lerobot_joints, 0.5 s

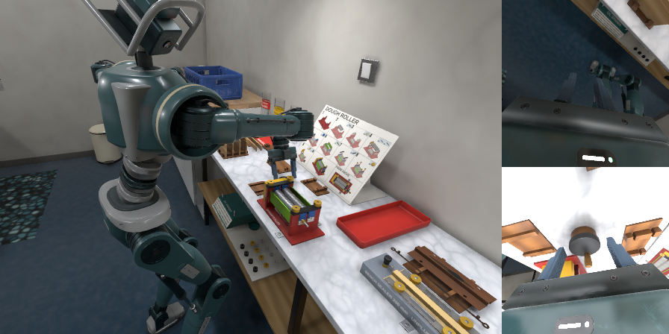R joints 83 14 -108 73 -97 93 -15, 490 -140 38, -10 -40 -91, 97 -26 0, 76. L joints 92 96 -90 139 -89 91 -130, 272 350 175, 1 0 -100, 13 -99 0, 34. Torso joints 400. Base. Camera -242 -773 597, 57 67 -48, 77 -63 4
{"right_j1.pos": 83.2, "right_j2.pos": 14.4, "right_j3.pos": -107.9, "right_j4.pos": 72.7, "right_j5.pos": -97.2, "right_j6.pos": 93.1, "right_j7.pos": -14.6, "right_grip.pos": 69, "left_j1.pos": 91.7, "left_j2.pos": 96.1, "left_j3.pos": -89.8, "left_j4.pos": 138.9, "left_j5.pos": -88.9, "left_j6.pos": 91.1, "left_j7.pos": -129.9, "left_grip.pos": 31, "t1.pos": 400.5, "forward.pos": 0.0, "left.pos": 0.0, "turn_left.pos": 0.0}

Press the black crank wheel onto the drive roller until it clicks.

{"right_j1.pos": 82.7, "right_j2.pos": 14.7, "right_j3.pos": -108.3, "right_j4.pos": 72.6, "right_j5.pos": -97.6, "right_j6.pos": 92.4, "right_j7.pos": -14.7, "right_grip.pos": 33, "left_j1.pos": 91.7, "left_j2.pos": 96.1, "left_j3.pos": -89.8, "left_j4.pos": 138.9, "left_j5.pos": -88.9, "left_j6.pos": 91.1, "left_j7.pos": -129.9, "left_grip.pos": 31, "t1.pos": 400.5, "forward.pos": 0.0, "left.pos": 0.0, "turn_left.pos": 0.0}
